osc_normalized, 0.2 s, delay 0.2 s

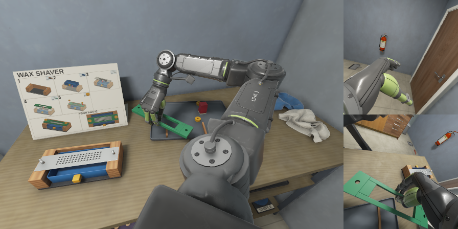R 276 -453 128, 1 -8 -100, 20 98 -7, 5, tips 15 35 125, 24 55 126, 6 56 125, -10 43 56, -22 42 51. L 461 257 494, 78 -35 -52, -50 -84 -20, 96, tips 15 12 123, 21 -106 124, 4 -106 125, -13 -107 122, -28 -104 102. Base. Head -67 40. Camera 54 -80 520, 30 -71 -64, -92 -40 0

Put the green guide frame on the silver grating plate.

[0.168, 0.226, -0.002, -0.012, 0.000, 0.182, 1.00, 0.000, 0.000, 0.000, 0.000, 0.000, 0.000, 0.000, 0.000, 0.000, 0.000, 0.000, 0.000, 0.000, 0.000, 0.000, 0.002, 0.001, -0.001, 0.000, 0.000, 0.000, -1.00, 0.000, 0.000, 0.000, 0.000, 0.000, 0.000, 0.000, 0.000, 0.000, 0.000, 0.000, 0.000, 0.000, 0.000, 0.000, 0.000, 0.000, 0.000, 0.000, 0.000]
